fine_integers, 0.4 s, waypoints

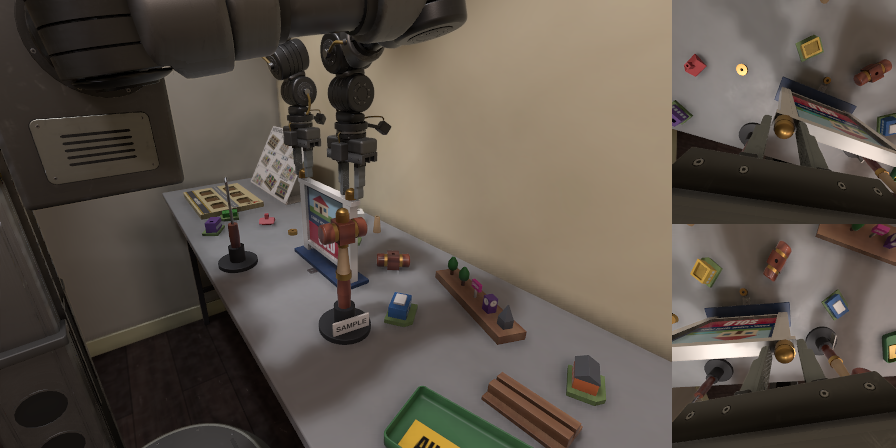R 499 -95 247, 0 0 -100, 7 -100 0, 35. L 517 136 246, 0 0 -100, 5 -100 0, 35. Camera 15 -683 489, 55 74 -39, 80 -61 -3
49895,-9451,24665,-31378,-1134,-35,3548,51727,13575,24551,31371,824,17,3511

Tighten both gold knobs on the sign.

49739,-9410,24652,-30883,-5707,-17,3500,51708,13495,24514,30941,5259,23,4107
